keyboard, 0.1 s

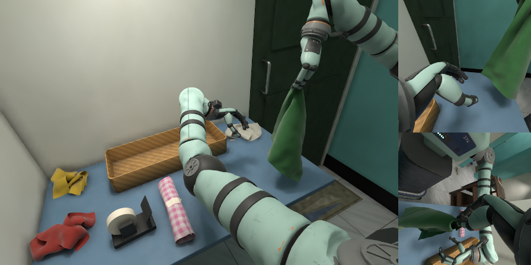R 244 229 532, -22 96 20, -36 11 -93, 0, tips 12 33 105, 19 41 105, 4 40 105. L 114 405 598, 55 74 -38, -57 0 -82, 44, tips 13 -12 105, 18 -68 106, 4 -68 105. Base. Camera 1370, -5 56 83, 100 8 0

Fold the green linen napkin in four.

L> d7 w4 i1 e2 j1
